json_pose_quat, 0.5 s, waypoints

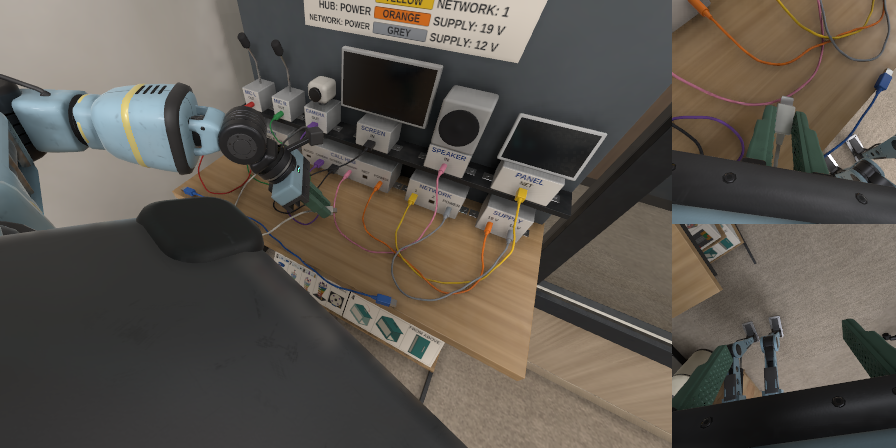R 433 -276 307, 0 0 -100, 0 -100 0, 110. L 434 343 102, 42 -39 -82, -68 -73 0, 17. Base. Head 44 50. Camera 175 54 510, 46 45 -77, 70 -71 0
{"right": {"position": [0.433, -0.276, 0.307], "rotation": [0.000, -1.000, 0.000, 0.000], "gripper": 0.110}, "left": {"position": [0.434, 0.343, 0.102], "rotation": [0.111, 0.888, -0.347, 0.280], "gripper": 0.017}, "base": [0.000, 0.000, 0.000], "head": [0.774, 0.873]}

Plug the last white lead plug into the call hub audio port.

{"right": {"position": [0.433, -0.276, 0.306]}, "left": {"position": [0.450, 0.424, 0.124], "rotation": [0.032, 0.948, -0.105, 0.298], "gripper": 0.000}, "head": [0.772, 0.873]}
